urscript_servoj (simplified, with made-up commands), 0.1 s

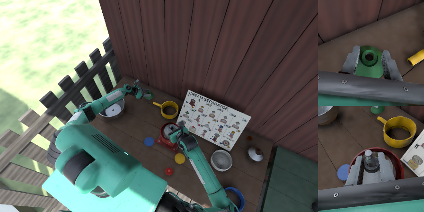R joints 22 32 -50 119 -140 51 -2, 502 2 212, 41 71 -57, 87 -50 0, 27. L joints 37 36 -47 51 -70 32 -72, 758 344 43, 64 -51 -58, -63 -78 0, 41. Torso joints 726. Base. Camera 66 -189 1227, 45 28 -85, 51 -86 -2
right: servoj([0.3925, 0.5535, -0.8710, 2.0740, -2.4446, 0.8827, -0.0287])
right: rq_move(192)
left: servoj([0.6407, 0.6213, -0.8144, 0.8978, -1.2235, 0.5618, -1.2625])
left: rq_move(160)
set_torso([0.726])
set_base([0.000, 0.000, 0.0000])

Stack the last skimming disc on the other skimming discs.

right: servoj([0.3928, 0.5537, -0.8711, 2.0721, -2.4435, 0.8826, -0.0297])
right: rq_move(253)
left: servoj([0.6415, 0.6208, -0.8130, 0.8946, -1.2216, 0.5674, -1.2675])
set_base([0.000, 0.000, -0.0002])
